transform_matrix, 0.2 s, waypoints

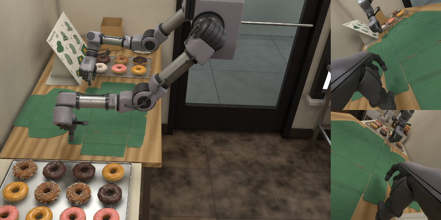R 580 -231 883, 2 10 -100, 18 98 10, 35, tips 15 12 113, 24 81 114, 5 43 75, -11 40 66, -27 38 59. L 584 213 883, 2 -10 -99, -16 98 -10, 36, tips 15 -12 113, 24 -81 114, 5 -44 75, -11 -40 66, -27 -38 60. Base. Camera 223 1494 1922, -3 -82 -57, -100 -1 5
right matrix: -0.983 0.184 0.018 0.580 0.185 0.978 0.098 -0.231 0.000 0.100 -0.995 0.883; gripper: 0.035; thumb: 0.015 0.012 0.113; index: 0.024 0.081 0.114; middle: 0.005 0.043 0.075; ring: -0.011 0.040 0.066; little: -0.027 0.038 0.059
left matrix: -0.987 -0.161 0.015 0.584 -0.162 0.981 -0.103 0.213 0.001 -0.104 -0.995 0.883; gripper: 0.036; thumb: 0.015 -0.012 0.113; index: 0.024 -0.081 0.114; middle: 0.005 -0.044 0.075; ring: -0.011 -0.040 0.066; little: -0.027 -0.038 0.060
base: 0.000 0.000 0.000

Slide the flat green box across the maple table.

right matrix: -0.983 0.185 0.014 0.577 0.185 0.977 0.105 -0.228 0.006 0.106 -0.994 0.858; thumb: 0.016 0.013 0.113
left matrix: -0.987 -0.159 0.015 0.583 -0.159 0.982 -0.103 0.210 0.001 -0.104 -0.995 0.858; thumb: 0.016 -0.012 0.113; ring: -0.011 -0.040 0.067
